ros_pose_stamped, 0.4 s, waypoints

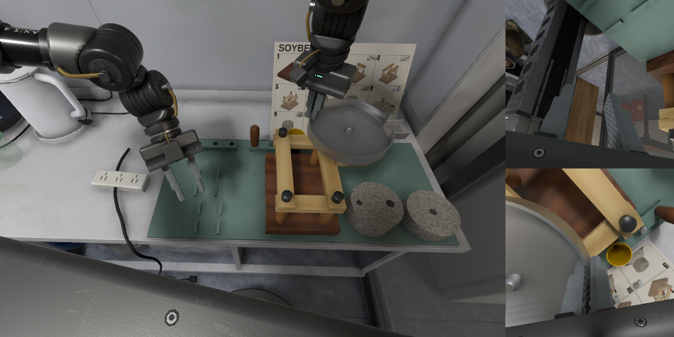R 553 -34 1017, 0 -1 -100, 34 94 -1, 4. L 336 199 942, -49 -42 -76, 65 -76 0, 35. Base. Head 12 55. Camera 121 15 1381, 56 12 -82, 21 -98 0
right_pose: {position: {x: 0.5529, y: -0.0336, z: 1.0173}, orientation: {x: -0.174, y: -0.985, z: 0.004, w: 0.001}}
right_gripper: {position: 0.0036}
left_pose: {position: {x: 0.3364, y: 0.1990, z: 0.9424}, orientation: {x: 0.881, y: 0.327, z: -0.322, w: 0.120}}
left_gripper: {position: 0.0347}
base: {forward: 0.0000, left: 0.0000, turn_left: 0.000}
head: {pan: 0.211, tilt: 0.960}

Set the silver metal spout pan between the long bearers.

right_pose: {position: {x: 0.5061, y: 0.0354, z: 1.0032}, orientation: {x: -0.168, y: -0.986, z: 0.014, w: 0.003}}
right_gripper: {position: 0.0000}
left_pose: {position: {x: 0.3360, y: 0.1992, z: 0.9427}, orientation: {x: 0.881, y: 0.327, z: -0.321, w: 0.120}}
